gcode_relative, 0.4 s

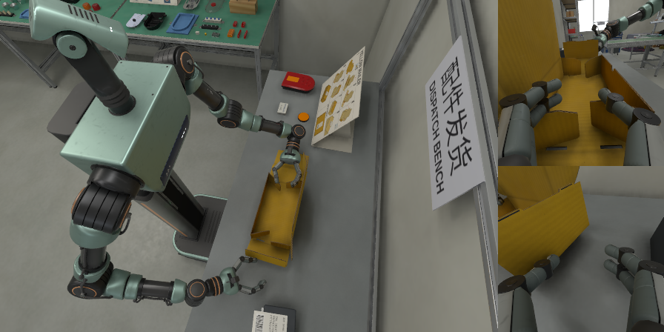R 407 -259 63, 76 49 -43, 51 -86 -8, 63, tips 0 -39 145, 12 41 147, -12 41 146. L 452 112 87, -6 -99 -12, -99 8 -12, 51, tips 0 33 145, 12 -35 146, -12 -35 146. Base. Camera 485 -342 1076, -18 44 -88, 97 22 -9

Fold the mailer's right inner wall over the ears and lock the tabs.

T1 G91 G1 X17.2 Y40.5 Z18.1 A10.1 B8.7 C4.2 S67.8
T1 M100 (thumb) 0.0 -2.3 -0.4
T2 G91 G1 X0.0 Y0.0 Z0.0 A0.0 B0.0 C0.0 S53.3
